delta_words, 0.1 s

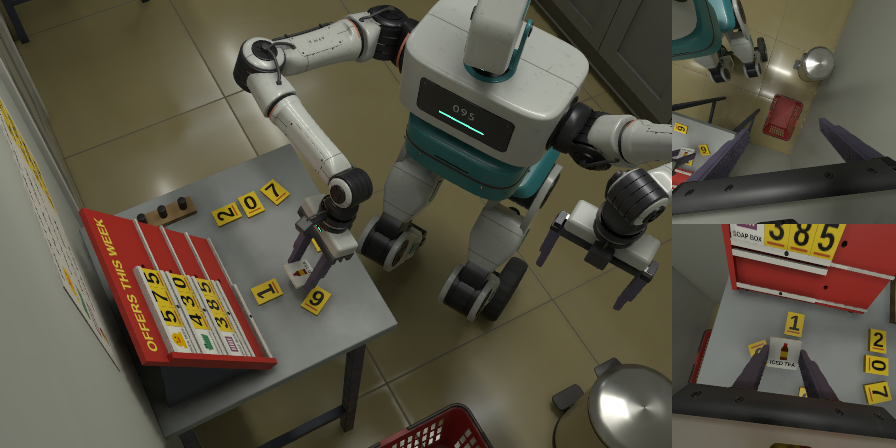R -36 1405 687, -34 92 -18, -50 -2 86, 54. L 426 1153 554, 0 100 0, 83 0 -56, 128. Camera 1464, 2 87 49, 100 -2 0

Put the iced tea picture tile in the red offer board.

R left 56 up 5 away 8 tipnear 6 cw 1 tipleft 11 close 10 L right 0
